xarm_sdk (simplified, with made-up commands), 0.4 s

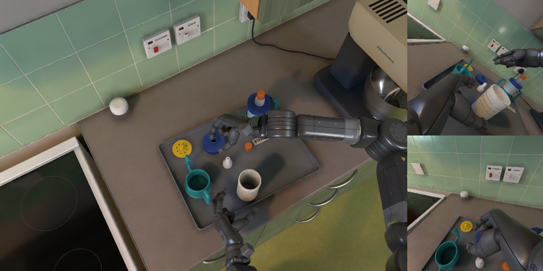R 584 -229 164, 19 55 -81, 94 -34 -1, 19, tips 15 23 125, 15 70 126, 6 43 74, -10 40 66, -21 39 59. L 438 -151 74, 17 -94 -31, -98 -17 0, 88, tips 15 5 125, 23 -98 126, 6 -98 125, -10 -40 66, -21 -39 60. Base. Camera 296 130 1137, 31 -32 -90, -77 -64 -3
right.set_servo_cartesian([583.7, -229.4, 164.4, -179.2, -35.6, 69.4])
right.set_gripper_position(165)
right.move_thumb(15.0, 22.7, 124.6)
right.move_index(15.2, 69.6, 125.6)
right.move_middle(6.3, 43.2, 74.0)
right.move_ring(-9.7, 40.4, 66.2)
right.move_little(-21.2, 39.0, 59.3)
left.set_servo_cartesian([437.7, -150.9, 74.1, 179.9, -72.1, -79.8])
left.set_gripper_position(778)
left.move_thumb(14.9, 4.5, 124.5)
left.move_index(23.4, -98.3, 125.7)
left.move_middle(5.8, -98.5, 125.3)
left.move_ring(-10.0, -40.1, 66.1)
left.move_little(-21.5, -39.1, 59.5)
base.move(0.0, 0.0, 0.0)

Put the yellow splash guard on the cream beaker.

right.set_servo_cartesian([678.8, -229.0, 139.5, -180.0, -40.5, 69.7])
right.set_gripper_position(106)
right.move_thumb(15.5, 26.2, 124.0)
right.move_index(15.4, 65.8, 124.6)
right.move_middle(6.3, 44.0, 73.5)
right.move_ring(-9.7, 40.4, 65.3)
right.move_little(-21.0, 39.0, 58.6)
left.set_servo_cartesian([437.8, -150.7, 74.0, 180.1, -72.2, -80.1])
left.set_gripper_position(774)
left.move_thumb(15.1, 4.3, 124.4)
left.move_index(23.4, -98.2, 125.7)
left.move_middle(5.8, -98.5, 125.2)
left.move_ring(-10.1, -39.5, 66.0)
left.move_little(-21.1, -39.1, 60.3)
base.move(0.0, 0.1, 0.0)
